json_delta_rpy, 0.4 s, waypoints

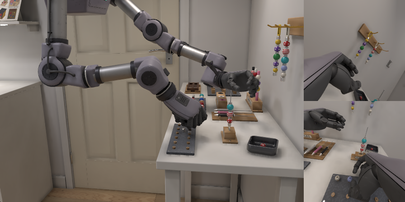R 450 -266 31, 5 44 -90, 97 -24 -7, 9, tips 16 29 108, 22 63 110, 5 44 74, -11 40 66, -27 38 59. L 619 -187 142, 0 -98 -19, -95 6 -29, 21, tips 15 -29 125, 22 -65 126, 5 -65 125, -12 -65 122, -32 -65 109. Base. Camera 481 -1140 338, -17 95 -25, 99 17 -2

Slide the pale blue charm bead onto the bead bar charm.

{"right": {"position": {"x": 1.2, "y": 9.8, "z": -14.1}, "rotation": {"roll": -0.1, "pitch": 0.0, "yaw": 0.0}, "thumb": {"thumb_x": 0.1, "thumb_y": 0.1, "thumb_z": 0.0}, "index": {"index_x": -0.3, "index_y": -0.1, "index_z": 0.2}, "middle": {"middle_x": 0.0, "middle_y": 0.0, "middle_z": -0.6}, "ring": {"ring_x": -0.2, "ring_y": -0.2, "ring_z": -0.7}, "little": {"little_x": -0.2, "little_y": -0.2, "little_z": -0.3}}, "left": {"position": {"x": 0.0, "y": 0.4, "z": -0.1}, "grip": 0.21, "thumb": {"thumb_x": 0.0, "thumb_y": -0.8, "thumb_z": -0.5}, "index": {"index_x": -0.1, "index_y": 0.1, "index_z": -0.4}, "middle": {"middle_x": 0.0, "middle_y": 0.0, "middle_z": 0.1}, "ring": {"ring_x": -0.3, "ring_y": 0.0, "ring_z": 0.0}, "little": {"little_x": 0.1, "little_y": -0.3, "little_z": 0.0}}}
